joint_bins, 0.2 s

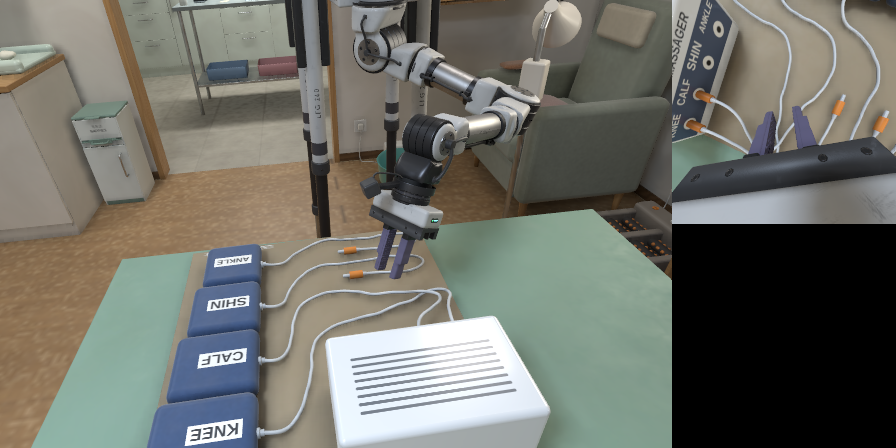R joints -45 74 81 104 105 77 3, 791 -132 93, 25 -34 -91, -86 -51 -4, 25. Torso joints 623. Base. Camera 1332 -296 574, -82 12 -57, 18 98 -6

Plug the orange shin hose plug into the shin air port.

124 127 130 135 116 130 155 57 128 128 128 128
